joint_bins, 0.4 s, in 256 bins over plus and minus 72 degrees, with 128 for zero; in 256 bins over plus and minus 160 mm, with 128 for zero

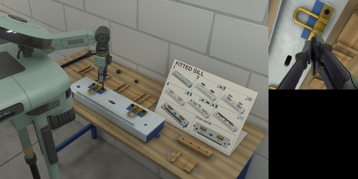R joints -87 110 68 120 63 103 -162, 559 151 142, -5 7 -100, 84 55 0, 5. Torso joints 618. Base. Camera -156 -898 976, 54 60 -59, 75 -67 1

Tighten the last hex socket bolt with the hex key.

128 125 125 131 133 130 174 0 128 128 128 128
